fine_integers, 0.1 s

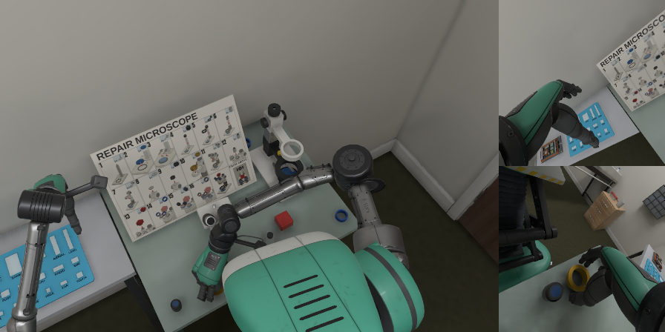R 333 56 26, -1 0 -100, -55 84 1, 67, tips 14 6 125, 24 88 126, 6 88 125, -10 40 66, -22 40 59. L 540 296 341, 0 0 -100, -100 0 0, 96, tips 15 12 123, 21 -106 124, 4 -106 125, -13 -107 122, -28 -104 102. Base. Camera -44 184 1229, 47 -27 -84, -48 -88 2
33299,5563,2580,8940,-30061,-78,6651,1443,616,12458,2393,8759,12551,635,8775,12542,-976,4050,6614,-2161,3951,5933,54012,29621,34079,22209,-22205,3,9600,1510,1203,12308,2107,-10567,12423,401,-10620,12530,-1250,-10691,12154,-2810,-10441,10220,0,0,0

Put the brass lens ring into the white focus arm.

33328,5577,2510,8934,-30070,-79,6406,1543,816,12458,2393,8559,12551,635,8475,12542,-977,4052,6628,-2146,3959,5929,54024,29592,34092,22210,-22209,6,9600,1510,1203,12308,2107,-10567,12423,401,-10620,12530,-1250,-10691,12154,-2810,-10441,10220,1,-3,-1
